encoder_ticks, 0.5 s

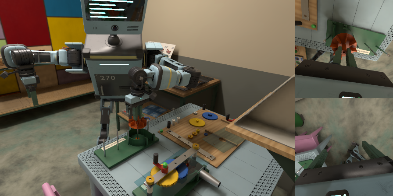R joints 143 81 -100 125 -81 97 -82, 393 -388 931, 1 0 -100, -81 -58 -1, 110. L joints 114 33 -78 106 85 -99 -70, 491 126 871, 0 0 -100, 62 -79 0, 15. Torso joints 337. Base. Camera 1263 96 1308, -91 9 -40, 9 100 2
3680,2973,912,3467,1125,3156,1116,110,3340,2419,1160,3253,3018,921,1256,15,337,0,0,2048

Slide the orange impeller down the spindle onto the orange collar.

3680,2974,912,3467,1125,3156,1116,110,3334,2422,1157,3255,3011,927,1247,9,337,0,0,2048
